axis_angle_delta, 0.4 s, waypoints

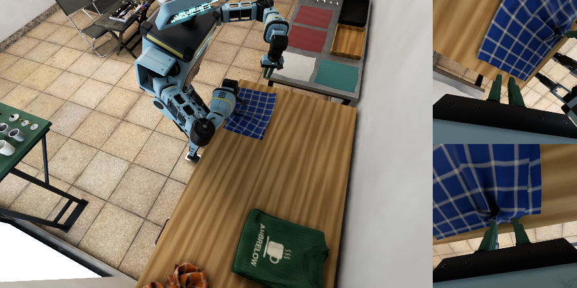R 344 -96 858, 1 6 -100, -2 -100 -6, 33. L 477 129 972, -13 -4 -99, -92 -38 13, 15. Base. Camera 622 -848 1852, -24 45 -86, 92 38 -5

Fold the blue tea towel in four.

right position: -0.2 -0.7 2.0; rotation: -0.88 0.17 0.44 2.0
left position: -3.3 0.2 -1.4; rotation: 0.10 -0.16 0.98 14.7; gripper: 2.2
base: 0.0 0.0 0.0
